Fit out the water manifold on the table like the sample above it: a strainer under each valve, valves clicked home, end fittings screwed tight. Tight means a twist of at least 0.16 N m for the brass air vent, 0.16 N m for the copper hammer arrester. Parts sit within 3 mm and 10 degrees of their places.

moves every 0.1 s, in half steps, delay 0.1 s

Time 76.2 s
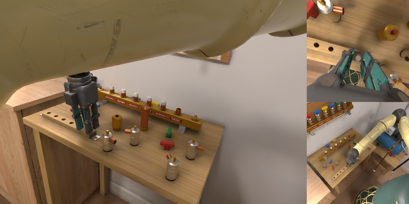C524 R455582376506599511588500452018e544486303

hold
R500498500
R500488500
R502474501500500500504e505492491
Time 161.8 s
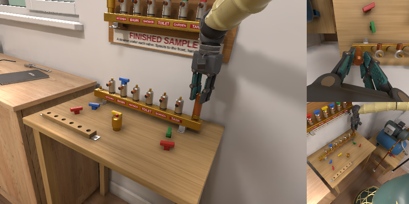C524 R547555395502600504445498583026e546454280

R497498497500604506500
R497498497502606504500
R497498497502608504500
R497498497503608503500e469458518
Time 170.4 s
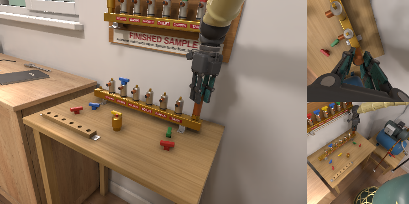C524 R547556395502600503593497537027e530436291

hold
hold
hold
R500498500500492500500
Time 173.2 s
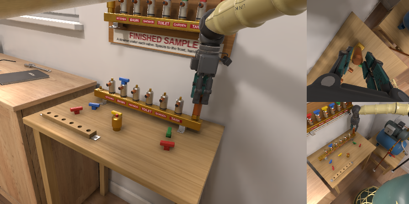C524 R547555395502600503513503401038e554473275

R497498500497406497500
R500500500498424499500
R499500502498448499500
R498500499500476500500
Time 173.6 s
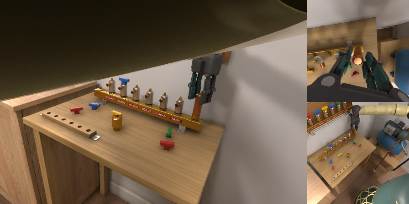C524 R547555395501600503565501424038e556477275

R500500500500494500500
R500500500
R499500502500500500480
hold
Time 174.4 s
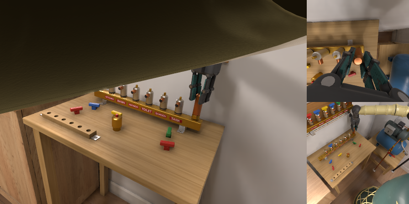C524 R547555395501600503564502424026e556477274

R498500499502570501500
R498500499503590503500e492472503
R498498499503600503500
R498498499503604503500
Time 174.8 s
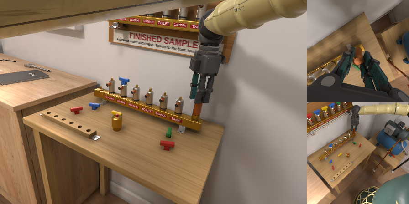C524 R547555395502600502496502400026e554472276

R500498497505604504500
R500498497505604504500
R500498497503604503500
R498498496503604503500
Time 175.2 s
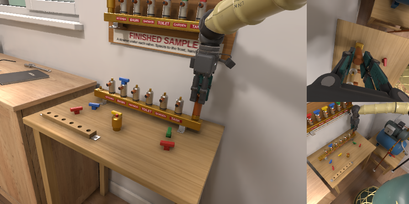C524 R547555395501600503433503426026e552468277

R498498496503602503500
R498498496502602501500
R497500495502604501500
R497500495500604503500
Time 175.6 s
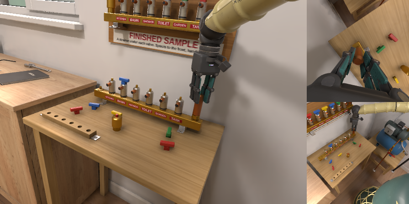C524 R547556395502600504400502505026e550462278

R497500495500604503500
R497500495500604503500
R497500495502604504500
R497498495502602504500
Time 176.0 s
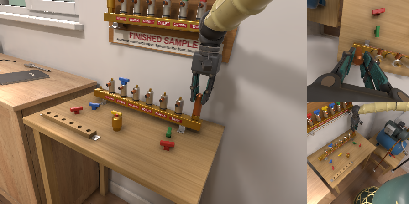C524 R547556395503600504427499568026e547456280

R495498496500602506500
R495498496500606506500
R495498496502608504500
R495498496502608504500
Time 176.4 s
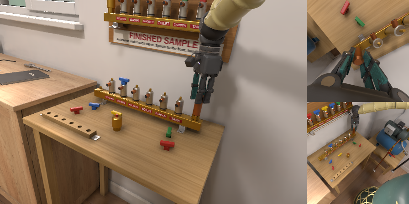C524 R547556395502600503508497600026e542449283

R495498496502608504500e469460518
R495498496503608503500
R495498496503608503500
R497498497503596503500e458456525
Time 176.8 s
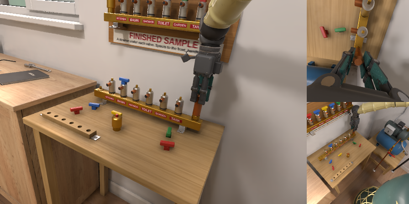C524 R547556395502600503578497563026e535441288

R497496497502574501500
R497496497502548501500
R497496497500522500500
hold
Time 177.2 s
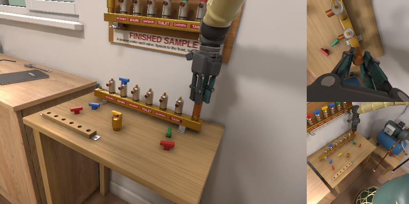C524 R547556395502600503593497537026e529436291

R497496497500500500500
hold
R497496497500498500514
R497496497500498500512
R498496499500500500500
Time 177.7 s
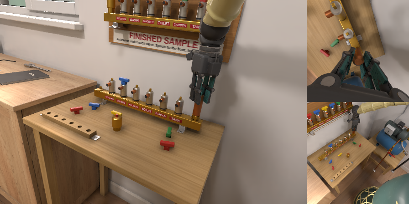C524 R547556394502600503593497537039e530436291

hold
R499502502500482500500
R499500502498452499500
R500500500498424499500
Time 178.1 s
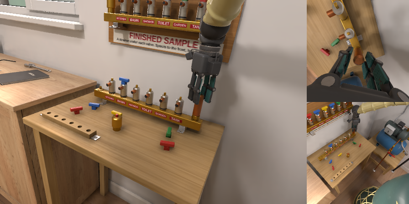C524 R546556395501600503588497547038e531437290

R501502498500404497500
R500502500498396496500
R497500500497394497500
R499500502497392497500e527534481
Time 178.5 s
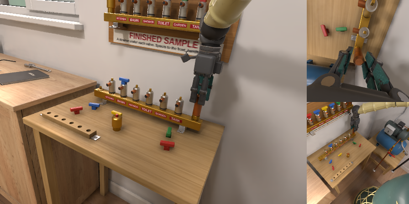C524 R546556395502600503524497597038e539446285

R500500500500392497500
R500498500500394497500
R498500499497396497500
R500502500497398497500
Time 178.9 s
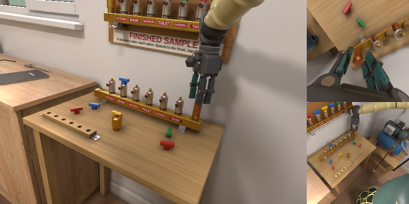C524 R547555394502600503454498589038e545453281

R499502502498398499500
R500500500498398499500
R500500500498398496500
R499500502498398496500
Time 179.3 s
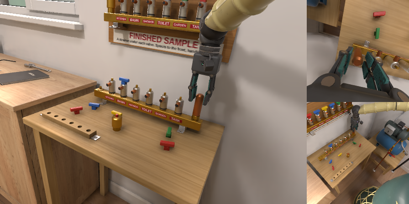C524 R547556395501600503404500529038e549460279

R497500500497398497500
R500500500498398499500
R500500500498398499500
R500500500498398496500
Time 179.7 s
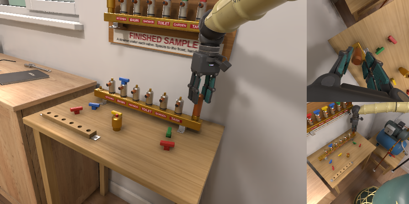C524 R547556395501600503412503453038e552466277

R497500500498398496500
R497500500497398497500
R499500502497398497500
R500500500497398497500
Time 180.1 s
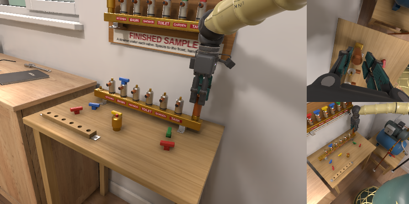C524 R547555395502600503472503404038e554471276

R500500500498396499500
R500500500498398499500e512532492
R500500500498414496500
R500500500500434497500
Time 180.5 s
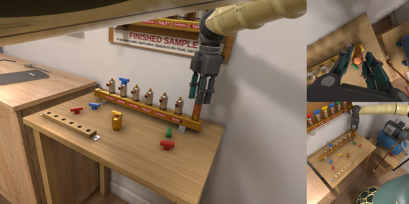C524 R547556394501600503547502412038e556476275

R497500500498460499500
hold
R499500502500498500500
R500498500500500500480
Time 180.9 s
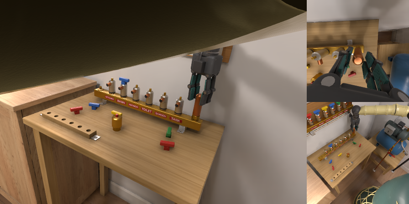C524 R547556395502600503567501426038e556477275

hold
hold
hold
hold
